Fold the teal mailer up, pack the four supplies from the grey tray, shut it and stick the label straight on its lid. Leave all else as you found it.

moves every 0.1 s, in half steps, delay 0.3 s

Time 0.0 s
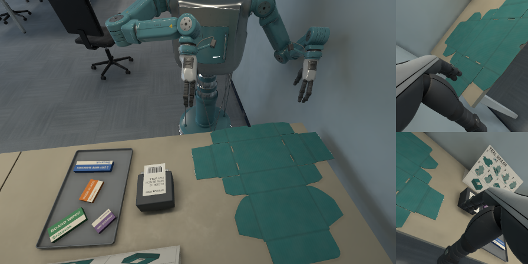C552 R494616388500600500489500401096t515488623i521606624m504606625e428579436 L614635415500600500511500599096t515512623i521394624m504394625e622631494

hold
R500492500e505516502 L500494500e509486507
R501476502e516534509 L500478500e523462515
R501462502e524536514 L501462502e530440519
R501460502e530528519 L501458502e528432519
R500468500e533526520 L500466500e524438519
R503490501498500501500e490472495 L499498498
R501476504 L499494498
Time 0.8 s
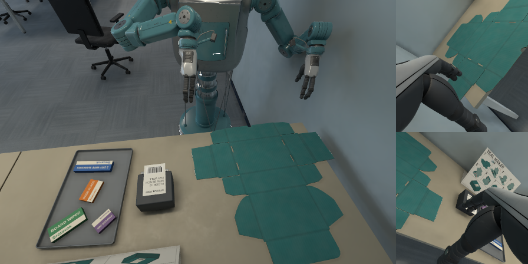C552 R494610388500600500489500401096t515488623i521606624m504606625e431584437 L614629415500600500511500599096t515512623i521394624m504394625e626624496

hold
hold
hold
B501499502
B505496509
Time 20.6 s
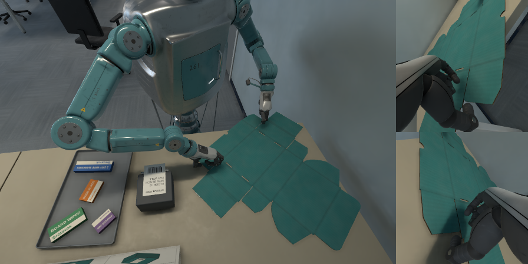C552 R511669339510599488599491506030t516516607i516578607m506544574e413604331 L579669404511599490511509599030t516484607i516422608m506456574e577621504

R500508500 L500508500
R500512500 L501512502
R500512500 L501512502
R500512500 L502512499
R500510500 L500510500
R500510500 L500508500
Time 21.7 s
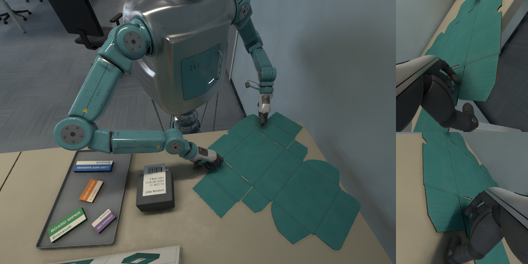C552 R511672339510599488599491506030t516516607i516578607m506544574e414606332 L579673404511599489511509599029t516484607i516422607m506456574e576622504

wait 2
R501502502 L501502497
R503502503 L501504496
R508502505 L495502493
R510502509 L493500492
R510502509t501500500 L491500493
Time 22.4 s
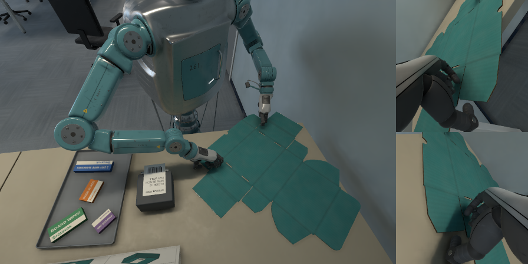C552 R511672339510599488599491506030t515516607i516578607m506544574e414606332 L579672403511599490511509599030t516484607i516422608m506456574e576622504

R509502507502500499500 L491500493
hold
R504500505 L497498497501500502500t501500500
R504496505 L497494497
R504490505t503502499 L497490497t502499500
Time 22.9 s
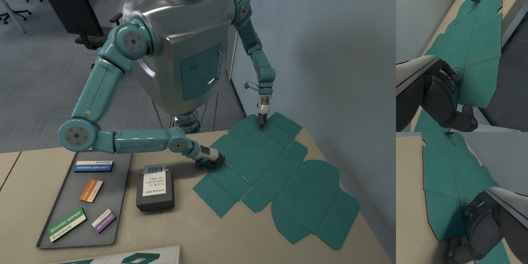C552 R513672340509599488599492506031t515515607i516578607m506544574e416607332 L578672402512599490511509599030t515484607i516422608m506456574e575624502

R506482504 L495482498
R506474506 L494476496t503498499
R510466509t503502499 L490468491t504498499
R514462514t504502499 L487464488
R520460520 L479460482t504498498
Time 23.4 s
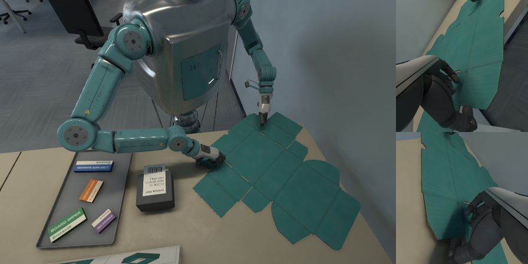C552 R513670341509599488599492506030t515515607i516578607m506544574e416607332 L578670402511599491511508599031t514485608i516422608m506456574e576623502

R527460526 L475460477t505498498
R536462534 L468462469
R542468538t505502499 L461470463
R546480545 L455480459t505499499
R549492546t505501499 L456488456
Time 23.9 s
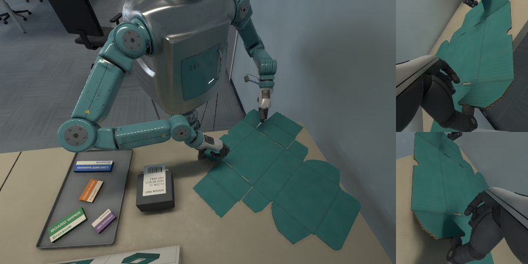C552 R517659344509599488599492507030t514516607i516578607m506544574e418606330 L574659398512599491511508599030t515484607i516422608m506456574e577625498

R546498545 L455494459t501501500
R543504542500502500500t498499500 L458504460t499501500
R538514535506510500500t497498501 L463514462500492506500t497502501
R535522526511518500500t497498501 L473524467500482511500
R528530518513524500500 L480530475500476513500t497501500
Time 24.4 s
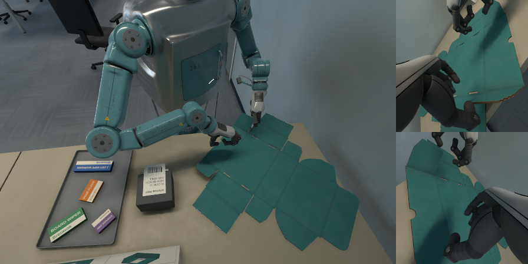C552 R528655355509599489599491506028t520518606i516578607m506544574e431615331 L562655387511599490511508599028t520482606i516422608m506456574e573633483

R520534514514526497500t499500500 L487534481498474513500
R514534510514526497500 L491534486498474513500t499500500
R510532505512524498500e503520525 L494532489498474513500
R508528504512520498500 L497530492498478511500
R505526502509516497500 L498526494497486510500
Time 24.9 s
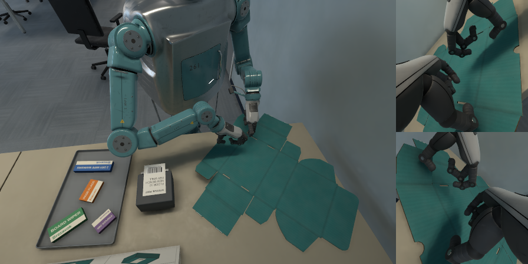C552 R536663362508600498599491486030t516516607i516578607m506544574e440625339 L556663380502600492492508599030t516484607i516422608m506456574e562639476

R505518502508508497500 L497518497498492507500
R504510501 L497510499498498505500
R502504499502500499500 L499504498499500503500
R500500500 L502498499
R498484501496498501500 L500484500501502497500
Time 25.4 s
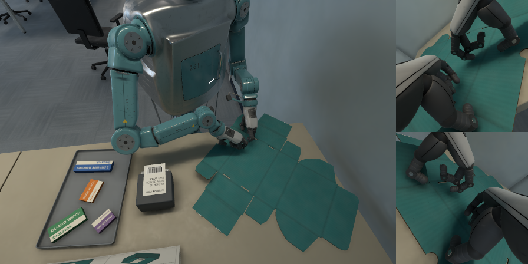C552 R538669363510599506596492472030t516516607i516578607m506544574e440629345 L554669378494599490476508597030t516484607i516422608m506456574e554641477

R500466500492496503500 L499466498502504493500
R504450494490494502500 L507450495502506489500
R508444480488492502500 L520444491502508489500
R517460453491490503500 L544460482503510490500
R523484430492488503500 L570484475502512493500
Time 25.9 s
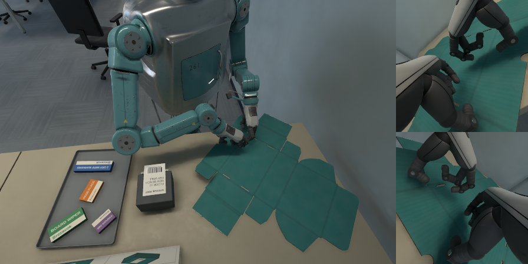C552 R538664362509600503596492474030t516516607i516578607m506544574e441629344 L555664378497599491479509597030t516484607i516422608m506456574e555641475

R526500414494488500500 L585500471500512494500
R525506410496490499500 L589506470501510496500
R520510408496488499500 L591510475501512496500
R516514405494486500500 L593514481500514494500
R514516403494486500500 L594516485500514494500
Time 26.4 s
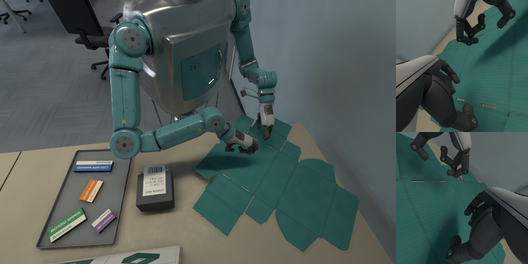C552 R543658346508600496598491484030t516516607i516578607m506544574e445622335 L571658372504600492489509599030t516484607i516422608m506456574e567638468

R510516405494488500500 L596518484498512494500
R510518405494488500500 L594518485498514494500
R510518405494486500500 L593518485500514494500
R511522409494486500500 L590520484500512494500
R512524417496490499500 L584524484500510494500
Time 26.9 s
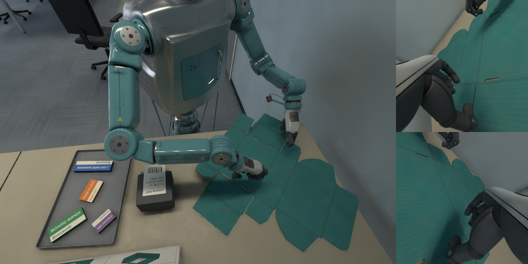C552 R547662320508599492600491497030t516516607i516578607m506544574e447613328 L597662367508599491502509600030t516484607i516422608m506456574e581630464

R512524438497494499500 L563524486
R509520461 L538522488
R504512482 L517512494
R502502493
hold
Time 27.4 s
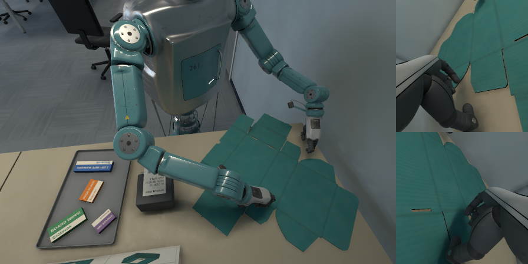C552 R550668299509599489599491506030t516516607i516578607m506544574e456609325 L618668362511599490511508599030t516484607i516422608m506456574e589623456

R500500500
hold
R502498495500498500500 L496498501500498500500
R504496488500494500500 L488496502500494500500
R509496471498486501500 L475498501500488500500
R511500460498480501500 L466500500500482500500
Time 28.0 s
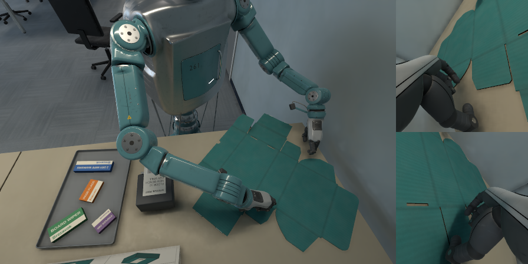C552 R551669297509599489599491506030t516516607i516578607m506544574e458609325 L619669362511599490511508599030t516484607i516422608m506456574e589622455

R512500462500482500500 L468500499500482500500
R507504474500488500500 L477502500500486500500
R504514488500494500500 L487514500
R501524497 L493524498
R503520501 L497522497
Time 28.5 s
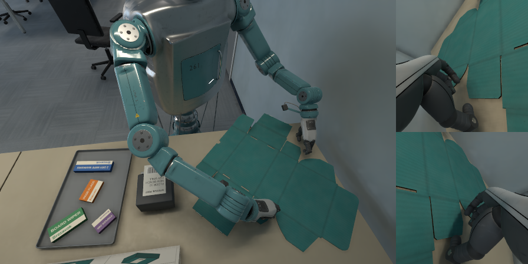C552 R553668290511599490598491518030t516516607i516578607m506544574e468606326 L613668362512599492499508600030t516484607i516422608m506456574e586626458

R503512503 L499510496
R504504505 L496504495
R507502508 L495504491
R508502510 L492502490
R507502508 L492502490
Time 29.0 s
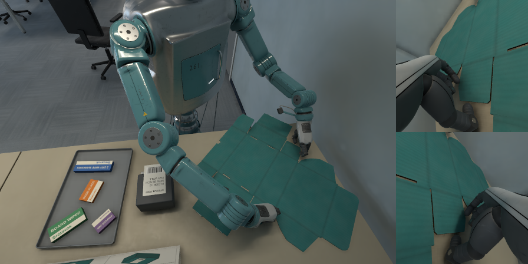C552 R554672288511599490597491521029t516516607i516578607m506544574e473606328 L611672362513599492496508600030t516484607i516422608m506456574e583628457

R505502507t501500500 Lt502500500
R504500505 L496500495
R504498505 L496498495
R504494505t503501499 L496494495t504499499
R500494506500504500500 L500494494498502501500
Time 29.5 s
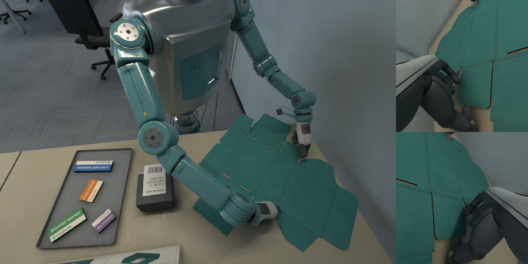C552 R555672290511599490597492521030t514516607i516578607m506544574e473606328 L610672360513599493496508600031t514485607i516422608m506456574e583628456

R498494511500506500500t504501499e473500491 L504494492498506501500t504498499
R492496520502512499500 L509494488498510501500t504498499
R488496526502516499500 L513494484498514501500
R485496529502518499500t504502499 L515494482500518500500t504497498
R486494531501518497500t504502498 L513494483500518500500
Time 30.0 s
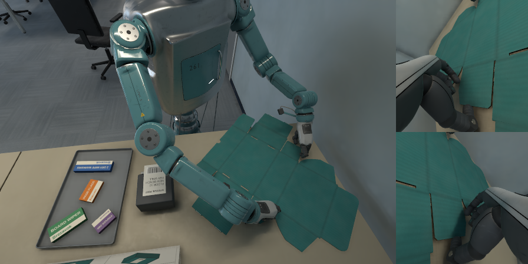C552 R554671290510599489598492519031t515515607i516578607m506544574e470607327 L611671360512599492499508600031t515485607i516422608m506456574e584627455

R491496527501514497500 L509494484498512501500
R497492522501508497500t504502498 L503490486499508503500
R504486518502504499500 L496484489
R509478514t505502498 L490476489
R514468516 L484468487498500501500
